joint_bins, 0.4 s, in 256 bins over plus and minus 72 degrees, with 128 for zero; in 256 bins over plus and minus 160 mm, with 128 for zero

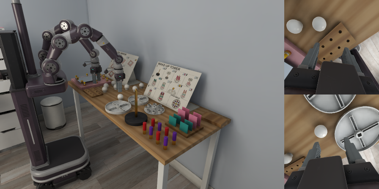R joints 12 27 27 86 0 41 1, 472 -281 110, -1 0 -100, -23 -97 0, 62. L joints -36 22 28 94 0 36 -8, 377 -43 114, 0 0 -100, -69 -72 0, 62. Torso joints 628. Base. Camera -8 -1439 600, 46 79 -40, 87 -50 1

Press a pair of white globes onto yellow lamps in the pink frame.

128 128 128 128 128 128 128 169 128 128 128 128 128 128 128 167 128 146 121 140
